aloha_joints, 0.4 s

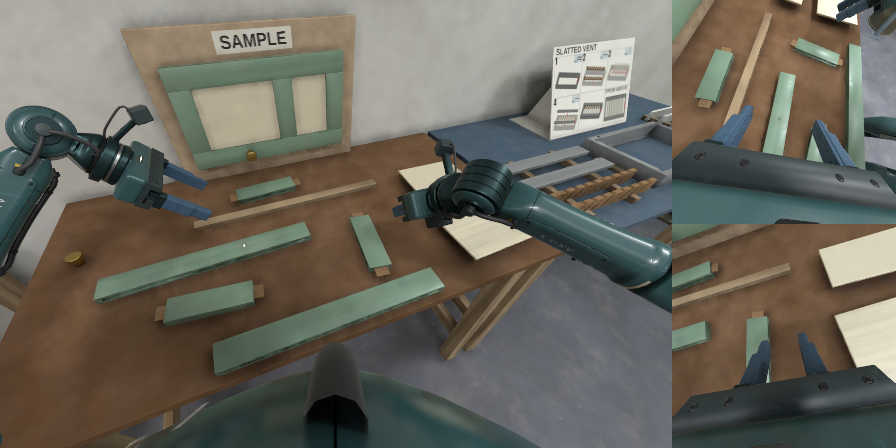R joints 55 46 -61 114 -138 69 43, 540 -152 108, 63 22 -74, 32 -95 -1, 39. L joints 38 49 -17 99 -91 87 -39, 503 248 170, 27 -63 -73, -92 -39 0, 83. Torso joints 359. Base. Head 0 45. Camera 111 0 490, 71 0 -70, 0 -100 0
[0.659, 0.851, -0.288, 1.735, -1.589, 1.519, -0.680, 0.75, 0.958, 0.809, -1.057, 1.984, -2.411, 1.206, 0.751, 0.35, 0.359, 0.000, 0.000, 0.000, -0.002, 0.781]

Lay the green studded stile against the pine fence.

[0.596, 0.860, -0.280, 1.732, -1.594, 1.480, -0.723, 0.75, 0.958, 0.808, -1.058, 1.984, -2.411, 1.208, 0.751, 0.35, 0.359, 0.000, 0.000, 0.000, -0.002, 0.780]
